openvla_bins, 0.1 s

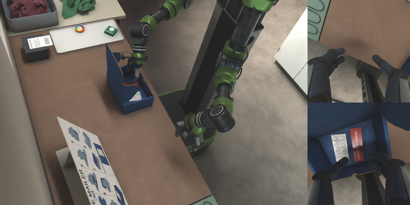R -107 -140 1464, -28 59 76, -24 -81 54, 48, tips 0 -33 145, 12 32 147, -12 32 147. L 128 157 1204, -26 65 71, -71 -63 32, 66, tips 0 42 146, 12 -41 147, -12 -41 147. Base. Camera 1223, 14 -57 -81

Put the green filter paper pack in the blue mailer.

128 128 128 128 128 128 101 128 128 128 128 128 128 128 128 128 128 128 128 128 128 128 133 128 128 128 128 128 128 128 128 128 128 128 128
